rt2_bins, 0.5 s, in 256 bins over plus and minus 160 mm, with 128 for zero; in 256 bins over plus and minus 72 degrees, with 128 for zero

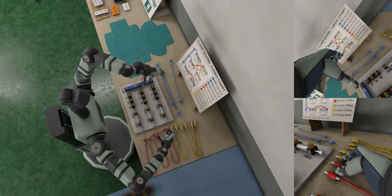R 519 -208 815, 1 73 -68, 100 -2 0, 13, tips 12 22 105, 13 57 105, 5 37 62, -9 34 55. L 529 67 1149, 0 0 -100, -100 0 0, 81, tips 13 10 103, 18 -89 104, 3 -89 105, -11 -90 102. Base. Camera 325 -483 2408, 8 33 -94, 94 -34 -4

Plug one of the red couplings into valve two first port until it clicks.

0 126 128 121 128 128 128 216 128 128 128 128 128 128 128 128 128 128 128 128 128 128 128 128 128 128 0 128 128 128 128 128 128 128 128 128 128 128 128 128 128 128
